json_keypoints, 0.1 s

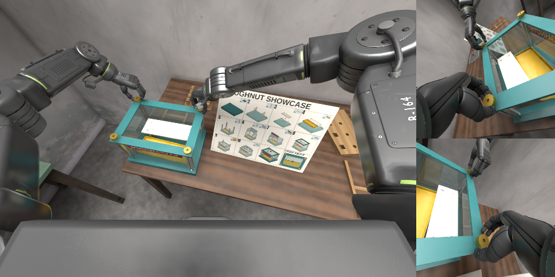R 545 33 207, 0 0 -100, 78 63 0, 34, tips 12 16 104, 20 63 105, 5 62 105, -8 33 56, -18 32 50. L 604 295 206, 0 0 -100, -11 99 0, 18, tips 13 -23 104, 21 -55 106, 5 -52 105, -8 -36 47, -18 -35 43. Base. Head 0 58. Camera 125 0 668, 52 0 -85, 0 -100 0
{"right": {"points": [545.6, 32.2, 326.8, 524.1, 15.6, 206.8, 566.6, 49.7, 206.8], "thumb": [12.5, 15.6, 104.5], "index": [19.9, 62.9, 105.3], "middle": [5.3, 62.5, 105.2], "ring": [-8.3, 33.5, 55.7], "little": [-18.0, 32.5, 49.7]}, "left": {"points": [603.3, 295.5, 325.5, 601.5, 313.8, 205.5, 605.7, 276.3, 205.6], "thumb": [13.4, -23.1, 104.1], "index": [20.5, -55.1, 105.7], "middle": [5.1, -51.8, 105.3], "ring": [-8.3, -36.1, 47.1], "little": [-18.2, -34.6, 42.7]}, "base": [0.0, 0.0, 0.000], "head": [0.000, 1.018]}

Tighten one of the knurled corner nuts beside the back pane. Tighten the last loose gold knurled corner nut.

{"right": {"points": [545.1, 32.7, 327.0, 523.6, 15.9, 206.9, 566.2, 50.2, 207.0], "thumb": [11.8, 15.1, 104.5], "index": [19.8, 62.6, 105.2], "middle": [5.4, 62.4, 105.2], "ring": [-8.3, 33.4, 55.7], "little": [-17.9, 32.6, 49.5]}, "left": {"points": [602.1, 297.3, 324.4, 592.0, 315.4, 204.6, 610.4, 280.2, 204.3], "thumb": [13.4, -21.1, 104.1], "index": [20.8, -55.4, 105.4], "middle": [5.1, -52.8, 105.3], "ring": [-8.5, -35.5, 46.7], "little": [-17.5, -33.9, 43.3]}, "base": [0.1, -0.1, 0.000]}
